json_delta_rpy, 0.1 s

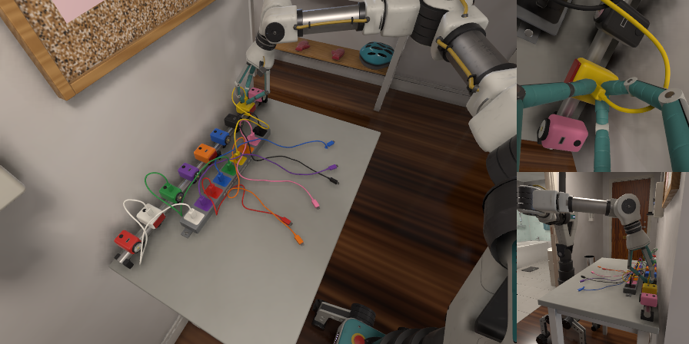R 707 -449 91, 33 14 -93, 94 -4 33, 1, tips 0 -14 197, 4 1 200, -2 0 200. Base. Camera 277 201 681, 32 -53 -79, -88 -47 -4

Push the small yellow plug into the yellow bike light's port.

{"arm": {"position": {"x": 0.0, "y": -0.4, "z": -0.5}, "grip": 0.37, "thumb": {"thumb_x": 0.0, "thumb_y": 1.0, "thumb_z": -1.0}, "index": {"index_x": -1.0, "index_y": -1.0, "index_z": -1.0}, "middle": {"middle_x": 1.0, "middle_y": 0.0, "middle_z": -1.0}}}
